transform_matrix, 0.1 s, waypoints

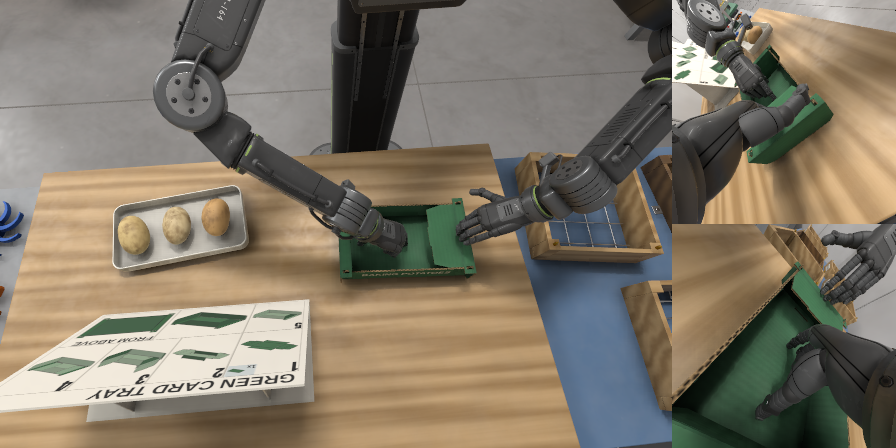R 451 -67 13, 5 -5 -100, 12 99 -4, 60, tips 13 -11 103, 13 89 104, 5 37 63, -8 34 56, -18 32 50. L 461 134 81, 2 12 -99, 5 99 12, 18, tips 75 -60 63, 18 -90 104, 4 -92 106, -10 -90 102, -25 -88 85. Base. Camera 685 -216 745, -37 6 -93, 12 99 2
right matrix: -0.991 0.121 0.054 0.451 0.119 0.992 -0.049 -0.067 -0.060 -0.043 -0.997 0.013; gripper: 0.060; thumb: 0.013 -0.011 0.103; index: 0.013 0.089 0.104; middle: 0.005 0.037 0.063; ring: -0.008 0.034 0.056; little: -0.018 0.032 0.050
left matrix: -0.999 0.050 0.019 0.461 0.052 0.991 0.123 0.134 -0.012 0.124 -0.992 0.081; gripper: 0.018; thumb: 0.075 -0.060 0.063; index: 0.018 -0.090 0.104; middle: 0.004 -0.092 0.106; ring: -0.010 -0.090 0.102; little: -0.025 -0.088 0.085
base: 0.000 0.000 0.000

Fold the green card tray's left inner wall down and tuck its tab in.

right matrix: -0.992 0.117 0.046 0.451 0.112 0.989 -0.094 -0.069 -0.056 -0.088 -0.995 0.002; gripper: 0.046; thumb: 0.014 -0.010 0.103; index: 0.016 0.076 0.106; ring: -0.009 0.034 0.056; little: -0.017 0.032 0.051
left matrix: -0.999 0.045 0.008 0.460 0.046 0.988 0.149 0.137 -0.001 0.149 -0.989 0.071; gripper: 0.002; thumb: 0.075 -0.061 0.062; index: 0.018 -0.089 0.104; middle: 0.004 -0.079 0.108; ring: -0.011 -0.090 0.102; little: -0.024 -0.088 0.086
base: 0.000 0.000 0.001
